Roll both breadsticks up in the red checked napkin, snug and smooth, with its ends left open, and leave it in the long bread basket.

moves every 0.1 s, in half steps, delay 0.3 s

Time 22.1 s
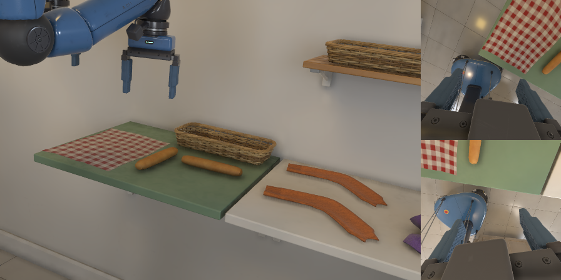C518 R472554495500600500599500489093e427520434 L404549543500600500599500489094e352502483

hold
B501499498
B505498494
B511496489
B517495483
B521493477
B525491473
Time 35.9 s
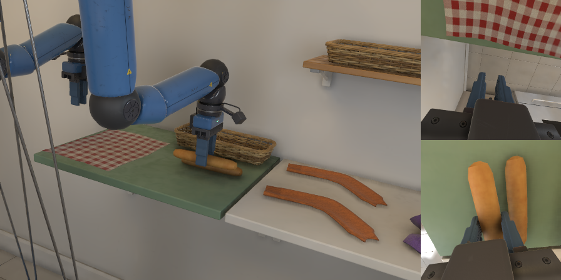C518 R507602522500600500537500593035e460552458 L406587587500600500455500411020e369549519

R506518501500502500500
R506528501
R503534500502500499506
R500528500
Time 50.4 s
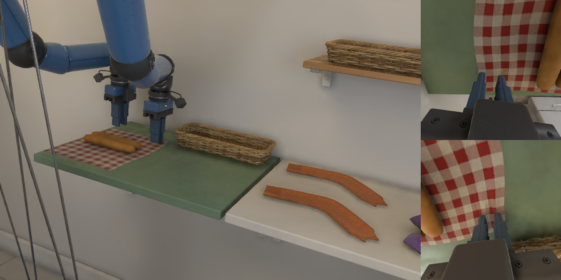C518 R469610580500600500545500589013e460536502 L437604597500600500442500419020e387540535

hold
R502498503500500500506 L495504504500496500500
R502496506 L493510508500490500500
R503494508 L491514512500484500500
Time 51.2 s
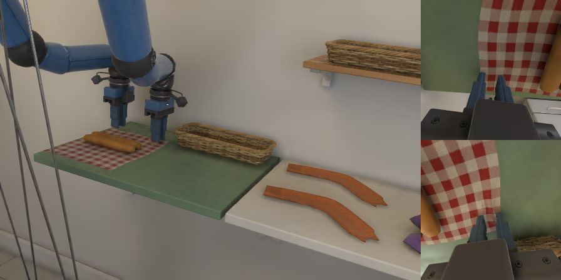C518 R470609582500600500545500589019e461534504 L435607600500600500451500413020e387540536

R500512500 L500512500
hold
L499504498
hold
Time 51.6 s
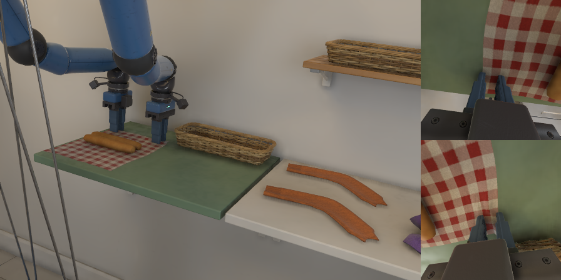C518 R471611583500600500545500589019e461533506 L434611601500600500455500411020e387539538

hold
R499504498500500500493 L499504498500500500493
R498504497500500500490 L498504497500500500490
R497504492500500500490 L497504492500500500490
R496504491500500500490 L496504491498500501490
R496504491498500501493 L496504491
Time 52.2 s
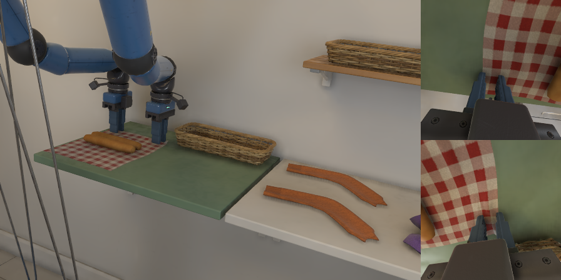C518 R471611583500600501545499589019e461533505 L434611601500600500455501411020e387539537

R497504492498500501495 L495504494500500500495
R498504494 L496504495500500500495
L498504497
hold
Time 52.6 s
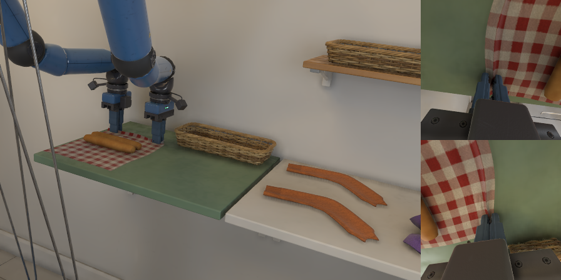C518 R470611581500600500545500589002e461535504 L433611599500600500455500411006e386540536

R499504496 L498504497
hold
hold
hold
R498490494 L498490494
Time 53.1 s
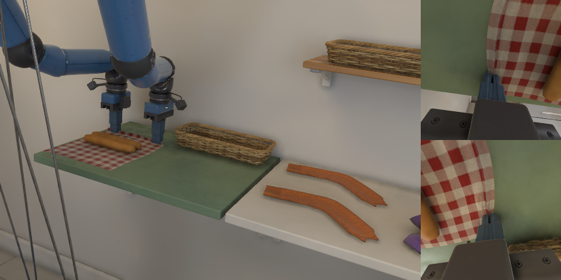C518 R470611581500600501545500589002e461535503 L433611599500600500455501411002e385541535

R496474491500500500500 L496474491
R493454488505500496500 L493454488503500498500
R489442479508500494500 L489440479509500496500
R484438469515500493500 L486438468517500492500
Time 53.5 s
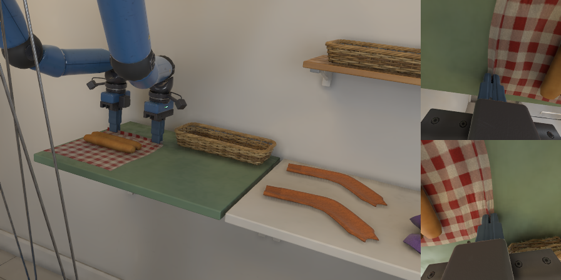C518 R469608580500600500545500589001e460536501 L432609598500600500455500411002e385541534

R481442462521500489500 L481442462523500490500
R476454453525500486500 L476454453526500488500
R471464446527500487500 L474464447527500487500
R471478442529500485500 L471478442529500485500
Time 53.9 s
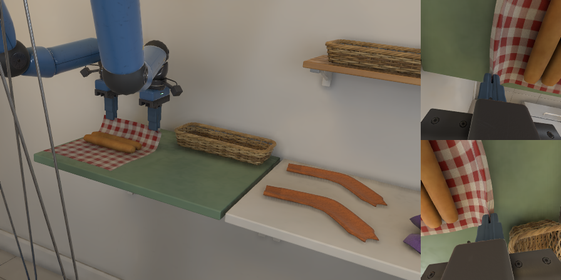C518 R467597575505599509545490589001e458542492 L430597593505599510455511411002e379546527

R471490439531500484500 L468490439529500485500
R471504439531500484500 L469504440531500484500
R472518443532500483500 L472516443532500483500
R475528451532500483500 L476528453532500483500
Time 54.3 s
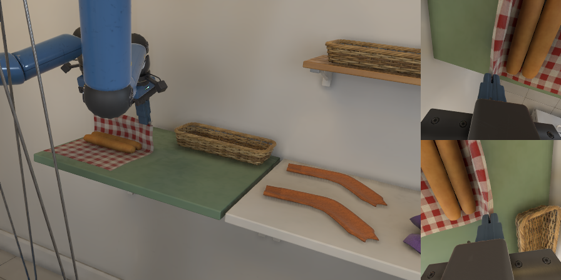C518 R461590563515594530543466584001e454550470 L424590581515594530458534416002e366552508

R481534462533500484500 L481536462533500484500
R487538473533500484500 L484538472533500484500
R490538480532500483500 L490538480532502483500
R492532486527500487500 L495532486526502485500
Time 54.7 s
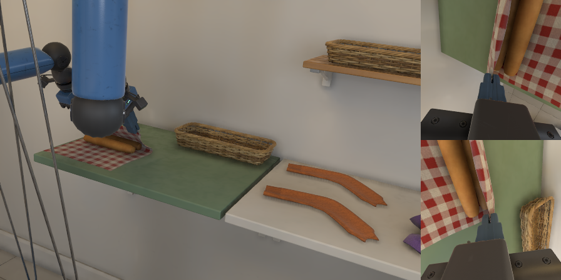C518 R454596550528579554536439570001e457552441 L418596569527579555464561429002e341549485

R496526491520498490512 L496524491520500490512
R499514496511500494500 L498512494512500493500
R499504498504500499500 L500504497
R499502498 L500502500
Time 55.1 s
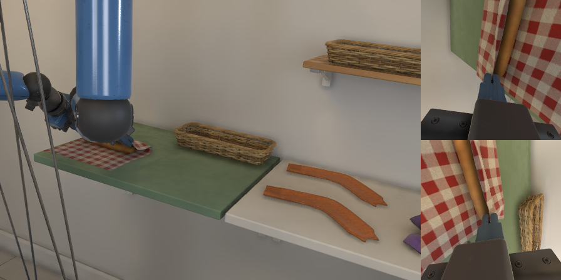C518 R453603547535563569528422556001e461550433 L416603565535563569471577443002e331546481

hold
hold
hold
hold
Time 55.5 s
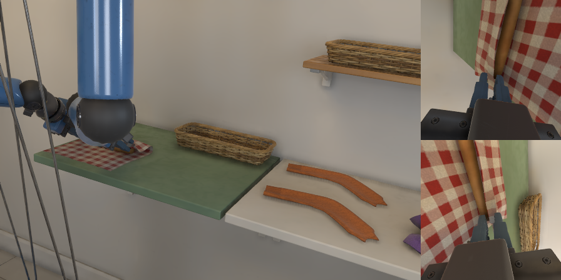C518 R453604547536561571528421555013e462550433 L416604565536562570472579445014e331546481

hold
R499502498496500501500 L499502496497500502500
R497508492491500504500 L497506492491500504500
R494512489486500508500 L494512489486500508500
R493514485480500510500 L492514486480500510500
R492508483474500512500 L492510483474500512500
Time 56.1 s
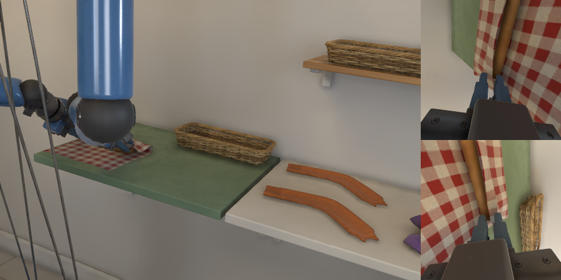C518 R452604546535564568529423557013e461550433 L415604564535564568471577442014e331546481

R491502482471500515500 L491504482471500515500
R489498479469500516500 L489498479468500517500
R486494475467500516506 L488494474468500517506
R484492469465500517500 L484492467465500517500
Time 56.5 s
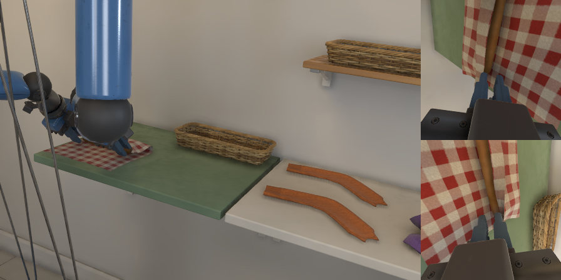C518 R450606542528579555535438570013e460551435 L413606561528579555465562430014e334547481

R481492462466500518500 L481492462465500517500
R479494456466500518500 L478492459466500518500
R478492454465500517500 L478492454466500518500
R478490454465500517500 L478492454466500518500
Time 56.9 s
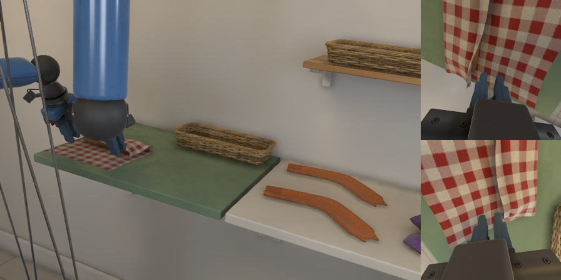C518 R447605536518592536541460582013e458551438 L411605555519592536459540418016e338548482

R479490456467500516500 L477492457468500517500
R484492467474502512500 L483492468474498512500
R489496479483502508500 L487494477482498509500
R493498488491500504500 L493498488491500504500
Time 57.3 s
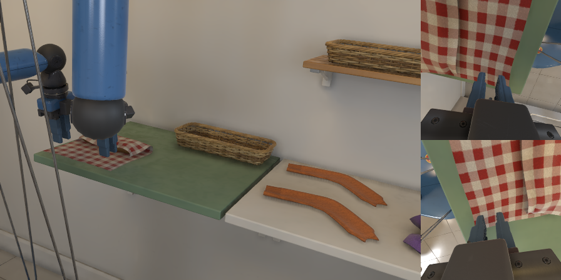C518 R442603525504600508544491589019e456552442 L405603543504600508455509411020e343550486

L499500496
hold
hold
R502512503 L500512503
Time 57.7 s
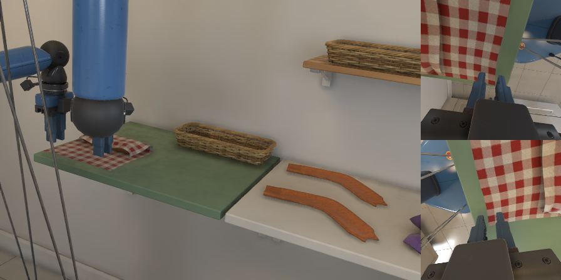C518 R440602522500600500545500589019e456552444 L404602540500600500455500411020e344550487

R505524506 L502524506
R505532506 L502532506
R502534506 L502534503
R500528503 L501526502
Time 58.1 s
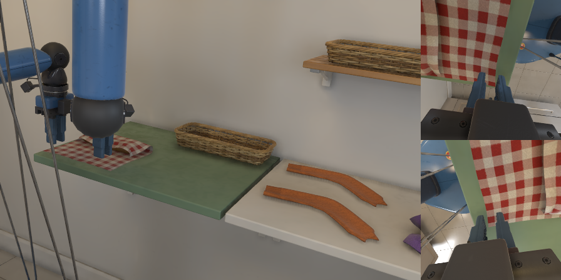C518 R441605523500600500545500589019e456552444 L404605541500600500455500411020e345550487

R500518500 L500518500
R499508498
R500504497
L500502500
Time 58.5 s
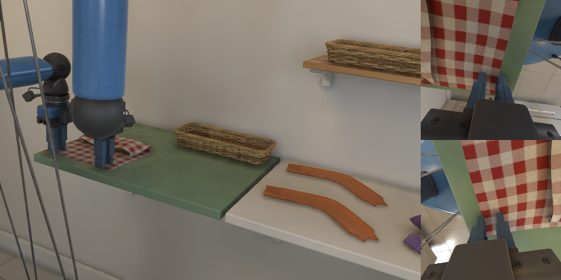C518 R441611524500600500545500589019e455552445 L404611541500600500455500411020e345550487

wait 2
R501504502500500500493 L501502502500500500493
R502504503500500500490 L502502503500500500490
R504504505500500500490 L502502506500500500490
R504504505499500498490 L503502508500500500492
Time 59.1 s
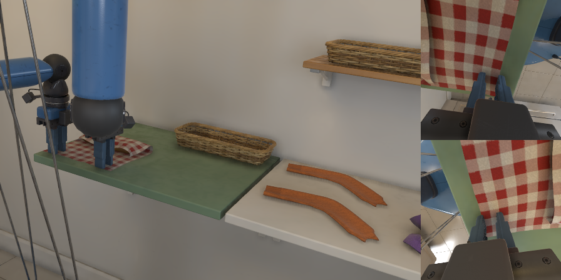C518 R441611524500600500545500589019e455552445 L404611541500600500455500411020e345550487

R504504505499500498495 L503502508500500500495
R505504506500500500495 L503502508500500500495
R505504506500500500495 L503502508
hold
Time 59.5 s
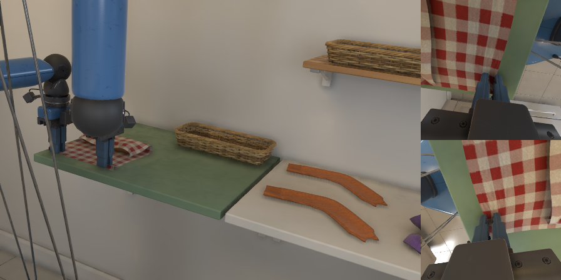C518 R441611524500600500545500589010e455552446 L404611542500600500455500411008e346551488

hold
hold
hold
hold
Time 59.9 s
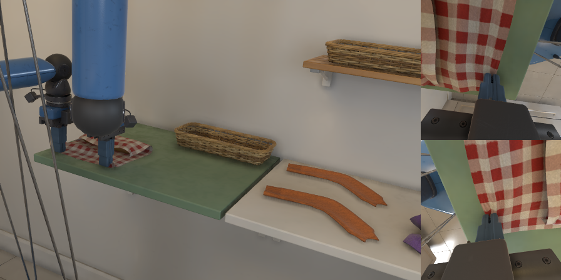C518 R442611525500600500545500589001e455552447 L405611543500600500455500411002e347551488

R504490505 L502490506
R506476508 L504474509
R508456517 L508454514
R510442520 L510442520
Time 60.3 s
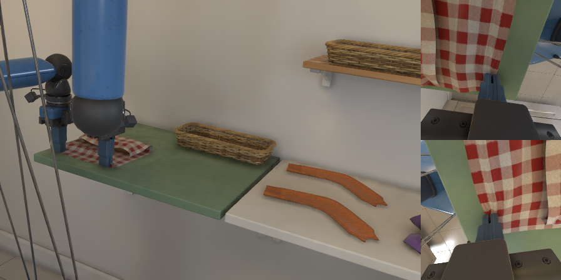C518 R442611525500600500545500589001e455552447 L405611543500600500455500411001e347551489

R513438527 L515438529
R517442535498500501500 L517442535498500501500
R523450543 L521450544
R525460549 L525460552498500501500
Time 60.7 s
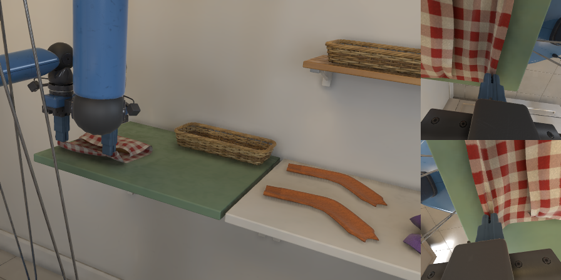C518 R444600529500600500545500589001e454552452 L407600547500600500455500411001e351552492

R529474554 L528472557
R529484558497500500500 L531484560498500501500
R531498560494500502500 L531498560495500504500
R529510558491500504500 L531512560492500506500
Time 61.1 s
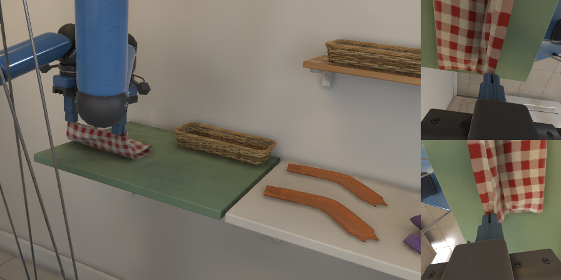C518 R448591538499600499545501589001e454552461 L411591556500600499455499411001e359552500

R527526555485500507500 L528526557484500509500
R524536547479500511500 L525536549479500511500
R518538537473500513500 L518540537474500512500
R512536526469500516500 L512538526473500513500
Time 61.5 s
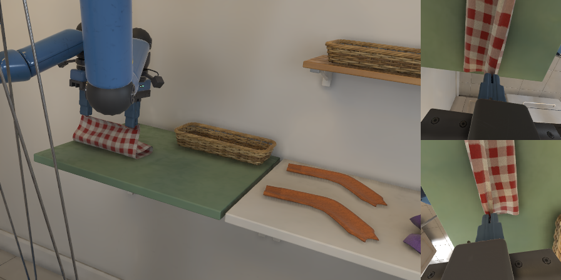C518 R455591552497600493545508589001e456547480 L419591571496600493455492411001e373549517

R508532514469500516500 L508532517473500513500
R505524506468500514500 L504526509474500512500
R502518503473500513500 L501520504473500513500
R502514503479500511512 L498514501471500515512
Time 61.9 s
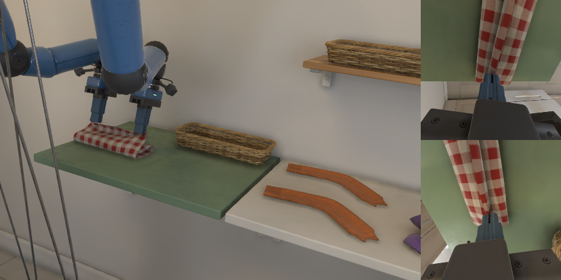C518 R459599560486595472542532585001e460538499 L423599578486595473457470415001e383543532

R500510500486500508500 L500508500480500510500
R500504500494500502500 L500504500494500505500
hold
hold
